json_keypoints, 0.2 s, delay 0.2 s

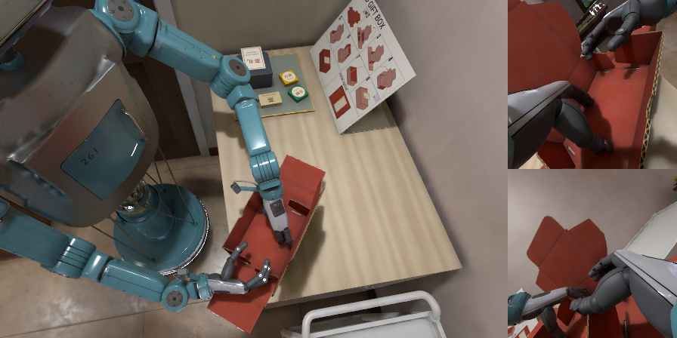R 541 -46 902, 21 98 1, 97 -21 6, 57, tips 23 9 125, 21 81 126, 5 81 126. L 551 66 836, 0 0 -100, -78 62 -1, 80, tips 15 0 124, 21 -93 125, 4 -97 124. Base. Camera 596 -182 1704, -19 41 -89, 91 42 1
{"right": {"points": [515.1, -163.2, 900.3, 503.4, -37.8, 899.6, 578.0, -54.1, 904.4], "thumb": [23.2, 9.5, 125.3], "index": [20.9, 80.7, 125.6], "middle": [5.1, 81.3, 125.7]}, "left": {"points": [551.0, 66.6, 956.4, 512.2, 97.2, 836.1, 590.7, 35.2, 836.6], "thumb": [14.8, 0.2, 124.4], "index": [20.7, -93.1, 125.4], "middle": [3.6, -96.7, 124.4]}, "base": [0.0, 0.0, 0.000]}

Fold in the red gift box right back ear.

{"right": {"points": [518.9, -163.4, 890.7, 525.2, -41.8, 890.5, 564.8, -50.7, 895.0], "thumb": [17.6, 32.5, 121.3], "index": [20.9, 64.4, 123.5], "middle": [4.2, 71.8, 123.7]}, "left": {"points": [548.6, 69.9, 938.4, 507.9, 101.6, 819.2, 586.0, 40.2, 817.6], "thumb": [15.7, 0.1, 124.6], "index": [20.7, -93.8, 125.4], "middle": [3.6, -94.7, 125.3]}, "base": [0.1, 0.1, 0.000]}
